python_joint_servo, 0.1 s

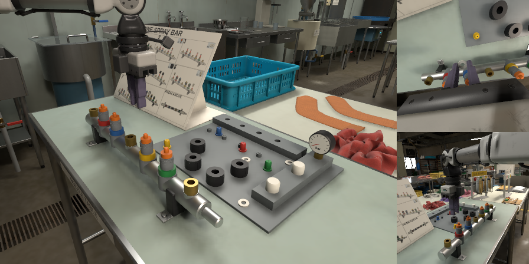R joints -80 97 88 116 83 89 -28, 646 164 129, -1 0 -100, -13 -99 0, 20. Torso joints 680. Base. Camera 262 -335 351, 70 56 -45, 63 -78 1
arm.servo_j([-1.403, 1.697, 1.539, 2.028, 1.441, 1.548, -0.490])
arm.gripper.move(0.020)
torso.move(0.680)
base.move(0.000, 0.000, 0.000)

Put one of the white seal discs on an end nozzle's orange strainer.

arm.servo_j([-1.540, 1.707, 1.504, 2.056, 1.416, 1.575, -0.386])
arm.gripper.move(0.014)
